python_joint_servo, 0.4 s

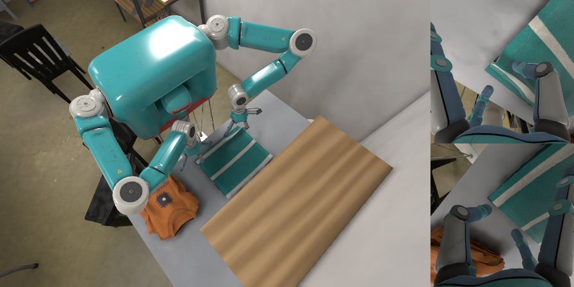R joints 82 27 -93 129 65 -81 116, 264 -62 79, 13 0 -99, 99 10 13, 45, tips 0 -29 123, 93 0 111, 0 29 123, -92 0 112. L joints 78 56 -104 142 -125 71 110, 269 203 63, 12 1 -99, 99 0 12, 44, tips 0 29 123, 97 0 108, 0 -29 123, -96 0 108. Torso joints 472. Base. Camera 619 -172 949, -36 22 -90, 64 77 -7
right.servo_j([1.429, 0.475, -1.629, 2.255, 1.132, -1.415, 2.028])
right.gripper.move(0.045)
right.move_thumb(0.000, -0.029, 0.123)
right.move_index(0.093, 0.000, 0.111)
right.move_middle(0.000, 0.029, 0.123)
right.move_ring(-0.092, 0.000, 0.112)
left.servo_j([1.361, 0.971, -1.810, 2.484, -2.186, 1.244, 1.919])
left.gripper.move(0.044)
left.move_thumb(0.000, 0.029, 0.123)
left.move_index(0.097, 0.000, 0.108)
left.move_middle(0.000, -0.029, 0.123)
left.move_ring(-0.096, 0.000, 0.108)
torso.move(0.472)
base.move(0.000, 0.000, 0.000)

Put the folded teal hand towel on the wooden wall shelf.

right.servo_j([1.478, 0.521, -1.583, 2.233, 1.305, -1.362, 1.725])
right.move_index(0.096, 0.000, 0.108)
right.move_ring(-0.096, 0.000, 0.109)
left.servo_j([1.488, 1.035, -1.773, 2.374, -1.881, 1.139, 1.505])
left.move_ring(-0.097, 0.000, 0.109)
